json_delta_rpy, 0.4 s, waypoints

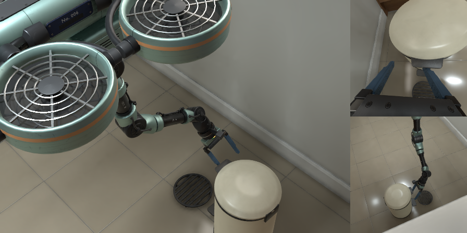R 408 -180 365, 19 -55 -81, -97 5 -26, 80. Camera -469 -893 1938, 43 49 -76, 71 -70 -5

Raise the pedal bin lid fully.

{"arm": {"position": {"x": 0.0, "y": -13.0, "z": 76.9}, "rotation": {"roll": -0.1, "pitch": 0.0, "yaw": 0.0}}}
